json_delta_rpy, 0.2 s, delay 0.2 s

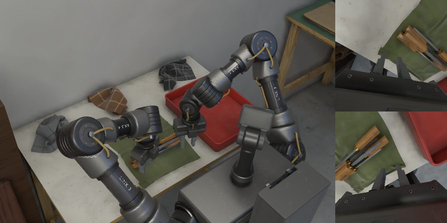R 354 -61 69, 0 0 -100, -40 -92 0, 31. L 359 128 70, 1 -1 -100, 37 -93 1, 31. Base. Camera -388 659 1212, 56 -46 -69, -61 -79 3

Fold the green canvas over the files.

{"right": {"position": {"x": -7.5, "y": 1.2, "z": -7.4}, "rotation": {"roll": -0.1, "pitch": -0.1, "yaw": 6.8}}, "left": {"position": {"x": -7.2, "y": -0.3, "z": -7.6}, "rotation": {"roll": 0.0, "pitch": -0.1, "yaw": -7.2}, "grip": 0.25}}
